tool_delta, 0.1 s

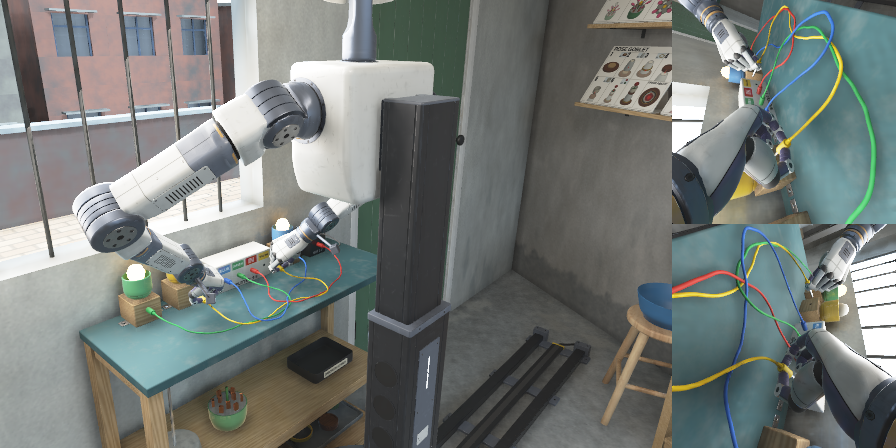R -169 668 1445, -37 84 40, -73 0 -68, 2, tips 16 34 106, 19 57 109, 7 45 62, -10 43 56, -22 42 51. L -354 670 1242, -41 85 35, -65 0 -76, 2, tips 17 -34 107, 19 -57 109, 7 -45 63, -10 -43 56, -22 -42 51. Base. Camera 711, 0 34 94, 100 -1 0

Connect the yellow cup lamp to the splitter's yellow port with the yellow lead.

R493505513498500498498t502508496i501490494m500499500r500500500l500500500 L493497513501500502498t502491496i501510494m500500501r500500499l501500500 B500500500
